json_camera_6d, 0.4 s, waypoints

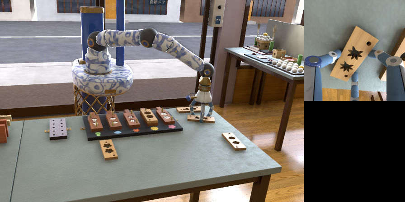R 256 82 1565, -5 92 38, 10 -37 92, 70, tips 0 -42 147, 36 22 147, -37 23 147. Base. Camera 664, 5 -93 -37
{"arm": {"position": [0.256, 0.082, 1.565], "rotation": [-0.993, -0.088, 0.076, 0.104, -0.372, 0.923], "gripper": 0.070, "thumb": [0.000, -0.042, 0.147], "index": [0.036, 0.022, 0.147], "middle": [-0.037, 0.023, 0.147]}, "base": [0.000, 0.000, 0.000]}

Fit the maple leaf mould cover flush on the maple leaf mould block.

{"arm": {"position": [0.256, 0.074, 1.562], "rotation": [-0.993, -0.091, 0.075, 0.104, -0.369, 0.923], "gripper": 0.048, "thumb": [0.000, -0.030, 0.145], "index": [0.026, 0.014, 0.145], "middle": [-0.027, 0.015, 0.144]}, "base": [0.000, 0.000, 0.000]}
